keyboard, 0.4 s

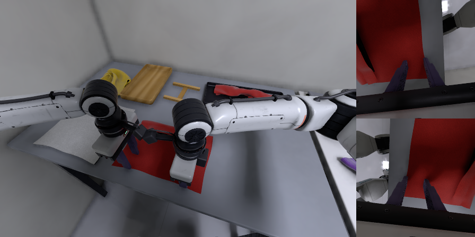R 24 450 168, 0 100 0, 29 0 96, 43. L -157 451 226, 0 100 0, -30 0 -95, 43. Base. Head 0 48. Camera 467, 0 74 67, 100 0 0

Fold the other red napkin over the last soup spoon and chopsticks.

R> f6 s1 L> f6 s1
